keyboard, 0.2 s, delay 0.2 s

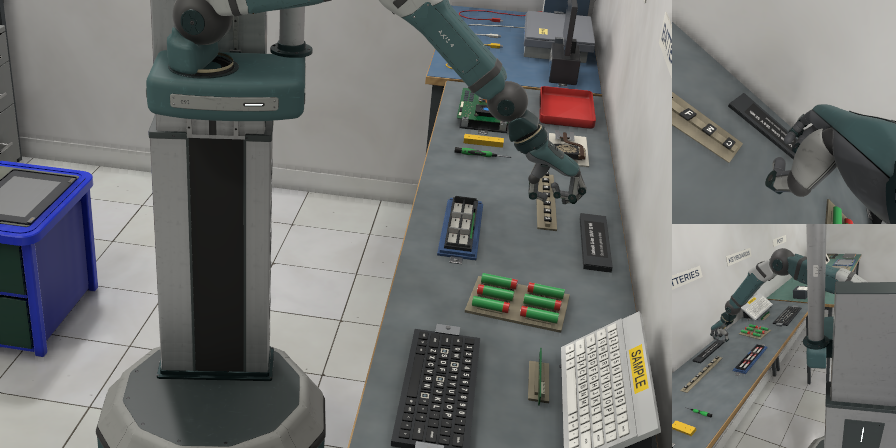R 465 841 1698, 1 100 -1, 97 -1 -22, 15, tips 17 26 106, 18 68 107, 6 44 74. Base. Camera 922, 2 47 88, 100 -4 0

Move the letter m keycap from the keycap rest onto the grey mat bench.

> d15 f4 w24 q2 x1
